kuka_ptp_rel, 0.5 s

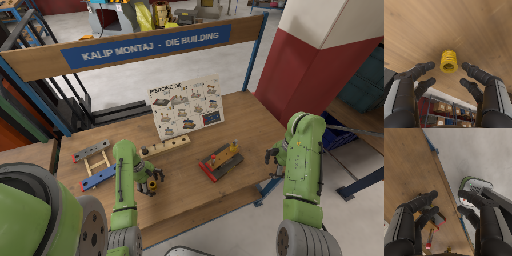R joints 3 -17 86 40 126 140 -73, 502 -221 188, 0 0 -100, -96 -27 0, 37, tips 18 -26 146, 18 27 147, -18 27 147, -18 -27 147. L joints 27 -26 49 76 74 -144 -156, 362 262 45, -7 -34 -94, 98 -19 0, 51, tips 19 34 147, 18 -33 147, -18 -33 146, -18 34 146. Torso joints 835. Base. Camera 108 20 818, 62 16 -76, 25 -97 0

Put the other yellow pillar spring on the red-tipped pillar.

R: GRIP(37.4)
L: PTP_REL {A1 -0.17, A2 0.66, A3 -1.36, A4 0.02, A5 -1.16, A6 1.46, A7 -1.16}
L: GRIP(51.2)
